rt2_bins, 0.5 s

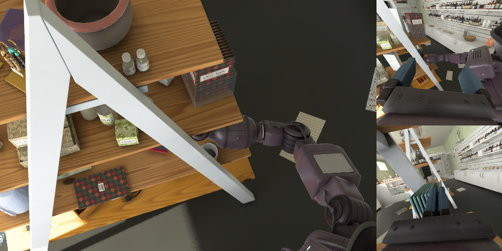R 843 -477 191, 48 -82 31, -85 -53 -8, 4. L 432 145 533, 20 -98 -7, -97 -19 -18, 94. Camera 513 198 1613, 18 -34 -92, -89 -46 0

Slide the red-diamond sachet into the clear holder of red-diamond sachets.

0 128 128 128 127 128 128 204 128 128 128 128 128 128 0
